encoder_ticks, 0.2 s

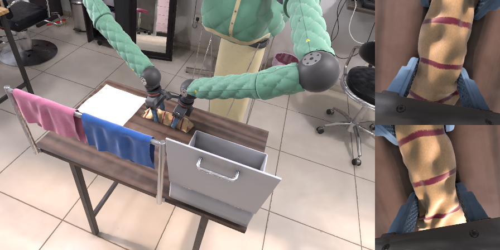R joints 73 36 -111 112 70 -56 -22, 585 -33 775, -6 22 -97, 97 23 -1, 55. L joints 84 33 -127 118 57 -46 21, 564 55 776, 6 -21 -97, -97 -23 -1, 57. Torso joints 780. Camera 1330 587 1653, -62 -38 -69, -60 80 10
2882,2453,787,3321,2840,1412,1797,55,3009,2428,603,3389,2699,1523,2289,57,780

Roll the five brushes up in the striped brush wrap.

2883,2454,788,3320,2841,1412,1797,54,3008,2427,604,3387,2700,1523,2289,55,780
